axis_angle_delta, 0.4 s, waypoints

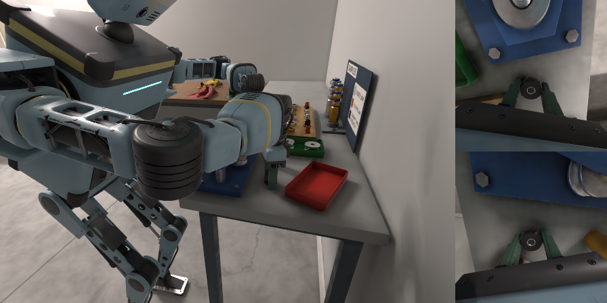R 520 7 12, 1 1 -100, -34 94 0, 38. L 407 329 12, 0 0 -100, -90 43 0, 38. Base. Camera 569 -535 374, -27 85 -45, 96 28 -4

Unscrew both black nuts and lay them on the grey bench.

right position: -0.1 0.0 -0.3; rotation: 0.59 0.65 0.48 0.3; gripper: 5.4
left position: 0.0 0.0 -0.1; rotation: 0.35 -0.90 -0.28 0.1; gripper: 5.4
base: 0.0 0.0 0.0
